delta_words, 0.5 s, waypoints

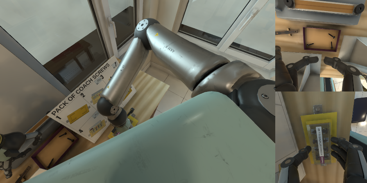R -84 667 133, -2 100 2, 82 3 -58, 54, tips 0 -37 145, 23 35 146, 0 35 146, -23 35 147. L -441 529 25, 0 100 0, 56 0 83, 12, tips 0 15 129, 23 -102 129, 0 -14 131, -23 -103 129. Camera 709, 0 87 49, 100 0 0

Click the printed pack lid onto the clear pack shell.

R down 7 close 16t500523494i500488498m500488498r500488497 L right 0t500501500i500500500m500500500r500500500
